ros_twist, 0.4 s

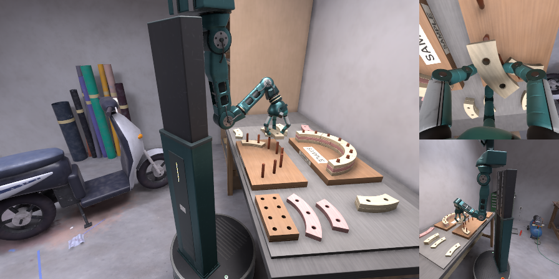R 337 -160 140, 0 1 -100, -18 98 1, 51, tips 0 -32 151, 32 19 152, -27 15 151. Base. Camera -557 -661 573, 59 68 -43, 74 -67 -5

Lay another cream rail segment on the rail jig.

twist: {linear: {x: -0.049, y: -0.036, z: 0.000}, angular: {x: 0.00, y: -0.01, z: 0.08}}
gripper: {position: 0.036}
thumb: {thumb_x: 0.000, thumb_y: 0.004, thumb_z: -0.001}
index: {index_x: -0.009, index_y: -0.005, index_z: -0.005}
middle: {middle_x: 0.005, middle_y: -0.001, middle_z: -0.002}
cmd_vel: {linear: {x: 0.000, y: 0.000}, angular: {z: 0.000}}
